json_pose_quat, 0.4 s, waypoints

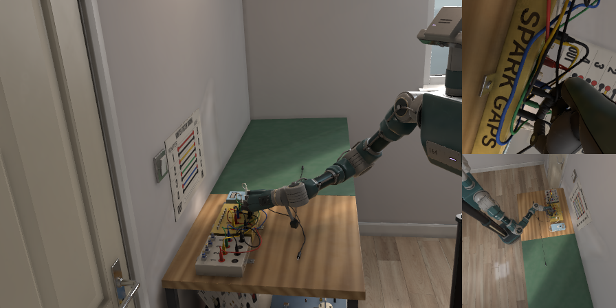R 543 -466 73, 7 -93 -36, 100 7 2, 0, tips 17 39 105, 19 53 107, 6 45 63, -10 41 56, -22 41 51. Base. Camera 1065 1003 851, -29 -89 -34, -94 33 -8
{"arm": {"position": [0.543, -0.466, 0.073], "rotation": [0.420, 0.568, 0.599, -0.377], "gripper": 0.000, "thumb": [0.017, 0.039, 0.105], "index": [0.019, 0.053, 0.107], "middle": [0.006, 0.045, 0.063], "ring": [-0.010, 0.041, 0.056], "little": [-0.022, 0.041, 0.051]}, "base": [0.000, 0.000, 0.000]}

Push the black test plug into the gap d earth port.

{"arm": {"position": [0.539, -0.466, 0.058], "rotation": [0.416, 0.567, 0.602, -0.379], "thumb": [0.020, 0.055, 0.095], "index": [0.023, 0.037, 0.096], "middle": [0.006, 0.045, 0.062], "ring": [-0.010, 0.043, 0.056], "little": [-0.021, 0.041, 0.051]}}
